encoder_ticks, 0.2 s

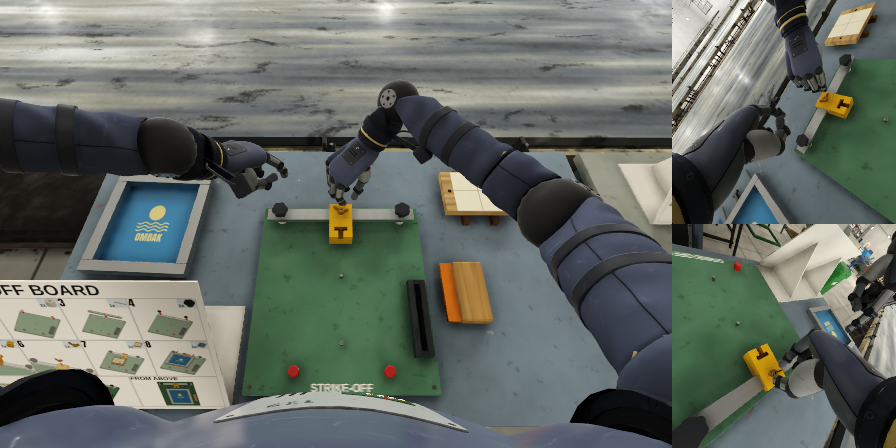R joints 57 12 -65 58 92 -83 -87, 524 -11 115, -1 0 -100, -56 83 1, 5, tips 15 33 125, 16 60 126, 6 44 74, -10 40 66, -22 39 60. L joints 99 53 -124 122 47 -41 60, 473 161 198, -3 1 -100, -86 51 3, 0, tips 33 -78 94, 29 -110 121, 5 -40 64, -10 -38 59, -22 -38 55. Torso joints 860. Base. Head 2 60. Camera 117 3 704, 50 2 -87, 3 -100 0
2700,2187,1306,2710,3096,1098,1054,5,15,33,125,16,60,126,6,44,74,-10,40,66,-22,39,60,3172,2650,643,3436,2579,1579,2733,0,33,-78,94,29,-110,121,5,-40,64,-10,-38,59,-22,-38,55,860,0,0,2048,2070,2730

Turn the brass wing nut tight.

2713,2142,1294,2647,3094,1082,993,5,15,32,125,15,61,125,6,44,74,-10,40,67,-21,39,60,3201,2730,630,3449,2738,1625,2451,0,32,-78,94,29,-110,122,5,-40,63,-10,-38,58,-22,-38,55,859,0,0,2048,2068,2728
